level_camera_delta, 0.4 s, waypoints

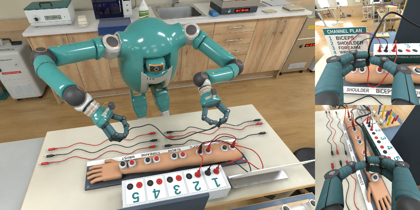R -125 565 466, 74 63 -22, -18 -13 -98, 4, tips 0 -12 131, 12 8 131, -12 10 132. L 250 584 531, 23 32 -92, -97 11 -20, 4, tips 0 13 130, 12 -7 131, -12 -10 131. Base. Camera 780, -1 67 74, 100 1 0

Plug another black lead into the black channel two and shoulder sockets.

R598502455501503474496t500517488i500488492m500484490 L540552475487489509496t500483488i500513492m500515491 B500500500
